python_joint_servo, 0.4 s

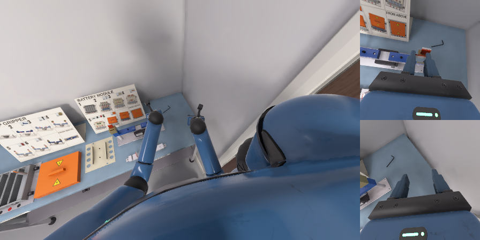R joints 2 -15 132 -19 -73 -157, 472 -299 241, 66 -33 -67, -45 -89 0, 60. L joints -36 20 90 -25 -70 -146, 621 -62 223, 72 -2 -69, -3 -100 1, 25. Torso joints 824. Base. Camera 95 -29 887, 51 -22 -83, -41 -91 0
right.servo_j([0.039, -0.254, 2.303, -0.326, -1.275, -2.747])
right.gripper.move(0.060)
left.servo_j([-0.621, 0.341, 1.567, -0.438, -1.229, -2.545])
left.gripper.move(0.025)
torso.move(0.824)
base.move(0.000, 0.000, 0.000)

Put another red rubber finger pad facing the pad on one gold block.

left.servo_j([-0.641, 0.375, 1.496, -0.459, -1.194, -2.506])
left.gripper.move(0.000)
